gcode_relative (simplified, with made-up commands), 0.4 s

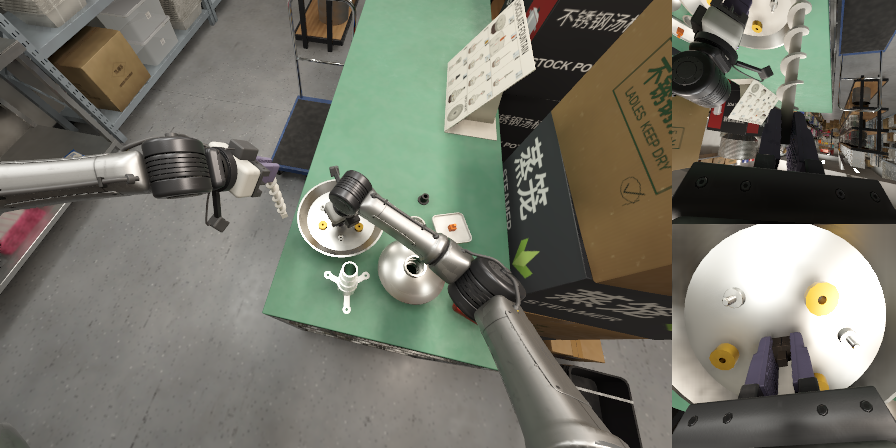R 548 6 76, 15 9 -98, 53 -85 0, 16. L 523 157 312, 56 -43 -71, 60 80 0, 10. Base. Camera 221 4 716, 43 3 -90, 6 -100 0

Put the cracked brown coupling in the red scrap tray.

T1 G91 G1 X-0.3 Y0.2 Z18.2 A0.0 B0.0 C0.3 S0.0
T2 G91 G1 X0.0 Y0.0 Z0.0 A0.0 B0.0 C0.0 S0.2
